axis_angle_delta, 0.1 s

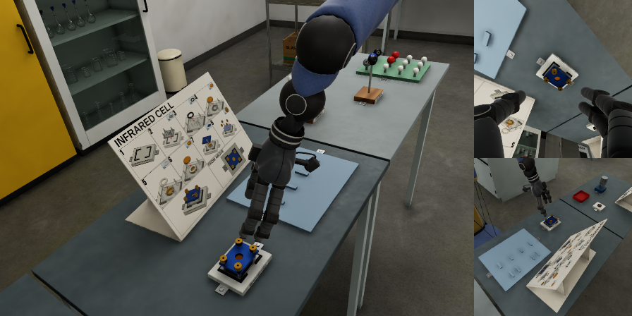R 795 227 151, 34 21 -92, -50 87 1, 100, tips 0 -62 176, 15 61 178, -15 60 178. Camera 491 718 684, 46 -69 -57, -86 -49 -10

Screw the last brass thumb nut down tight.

position: -1.5 -0.5 2.0; rotation: 0.55 -0.83 0.02 12.9; gripper: 10.0; thumb: 0.0 0.0 0.0; index: 0.0 0.1 0.0; middle: 0.0 0.1 0.0
